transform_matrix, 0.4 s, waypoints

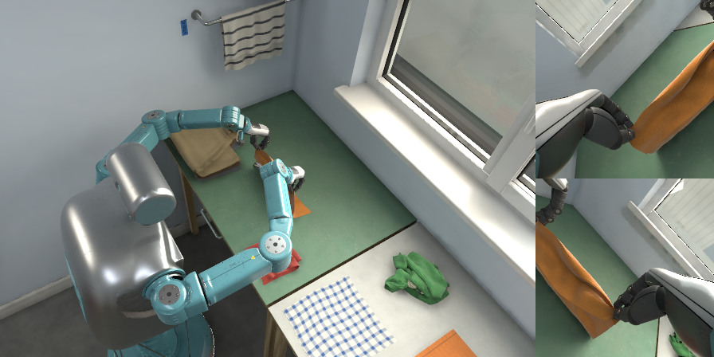R 643 18 971, 5 1 -100, 99 15 5, 0, tips 15 37 126, 23 50 126, 4 51 126. L 650 262 954, 5 0 -100, -99 10 -5, 0, tips 15 -40 123, 21 -54 125, 4 -53 124. Base. Camera 35 -736 2218, 34 52 -78, 86 -52 3
right matrix: -0.148 0.987 0.053 0.643 0.989 0.148 0.009 0.018 0.001 0.054 -0.999 0.971; gripper: 0.000; thumb: 0.015 0.037 0.126; index: 0.023 0.050 0.126; middle: 0.004 0.051 0.126
left matrix: -0.096 -0.994 0.052 0.650 -0.995 0.096 -0.005 0.262 0.000 -0.052 -0.999 0.954; gripper: 0.000; thumb: 0.015 -0.040 0.123; index: 0.021 -0.054 0.125; middle: 0.004 -0.053 0.124
base: 0.000 0.000 0.000

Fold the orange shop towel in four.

right matrix: -0.148 0.989 0.016 0.599 0.989 0.147 0.006 0.018 0.003 0.017 -1.000 0.932; thumb: 0.017 0.055 0.120; index: 0.020 0.039 0.121; middle: 0.004 0.045 0.123
left matrix: -0.096 -0.995 0.016 0.611 -0.995 0.096 -0.004 0.262 0.003 -0.016 -1.000 0.919; thumb: 0.016 -0.045 0.121; index: 0.021 -0.050 0.123
